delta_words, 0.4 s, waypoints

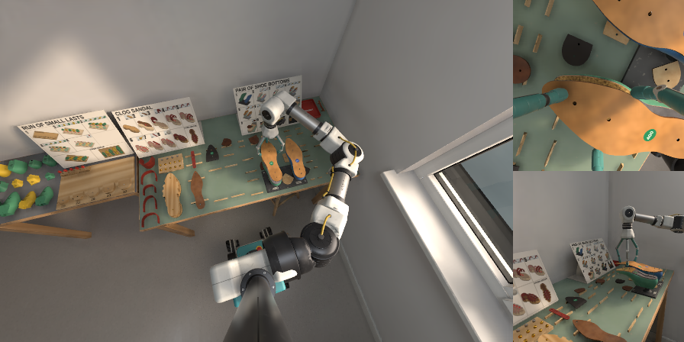R 62 911 535, 1 100 -5, 15 -5 -99, 91, tips 0 -49 200, 45 25 200, -48 26 200. Base. Camera 1879, 0 91 40, 100 0 0

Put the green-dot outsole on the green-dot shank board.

R right 1 down 24 tipnear 1 close 15t500500500i497500500m504499500 B500500500
